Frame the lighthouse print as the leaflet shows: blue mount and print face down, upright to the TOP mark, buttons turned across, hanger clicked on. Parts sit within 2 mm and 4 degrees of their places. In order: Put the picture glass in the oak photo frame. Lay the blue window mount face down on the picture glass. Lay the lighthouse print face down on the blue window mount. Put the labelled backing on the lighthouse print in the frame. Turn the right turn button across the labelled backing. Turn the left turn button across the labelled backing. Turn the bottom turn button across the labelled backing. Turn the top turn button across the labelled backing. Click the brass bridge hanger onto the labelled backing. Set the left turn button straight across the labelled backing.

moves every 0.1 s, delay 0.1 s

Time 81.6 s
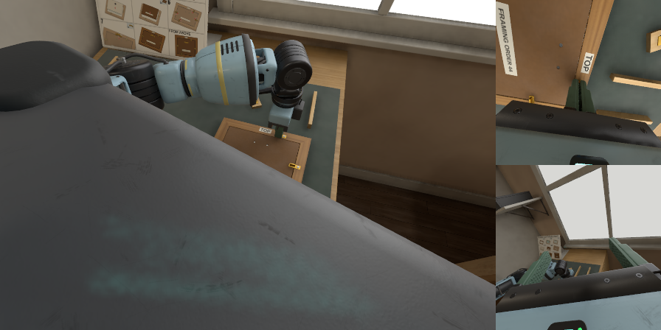C560 R579510302480510597598507520110e626565217 L521630353500600500531500595002e445578338 E532559

L500500499500493500500
L500500498500486500500
L500500497500473500500
L500500495500462500500e499505497
L501500494500456499500
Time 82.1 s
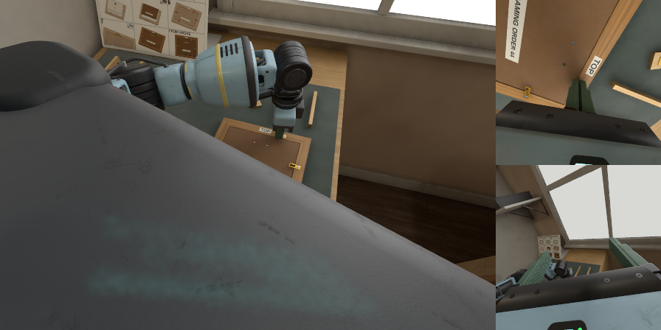C560 R579510302480510597598507520110e626565217 L521630352500600500494500600002e445580337 E532559

L502500494500454499500
L503500494499453499500
L504500495499453499500
L505500496500455500500
L505500497500458500500
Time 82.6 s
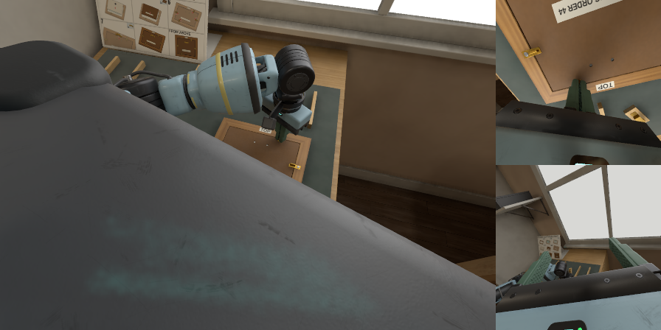C560 R579510302480510597598507520110e626565217 L522631349500600500420500560002e447586334 E532559

L504500498500468499500
L503500499500479499500e502502498
L502500499500489500500
L501500500500497500512
hold
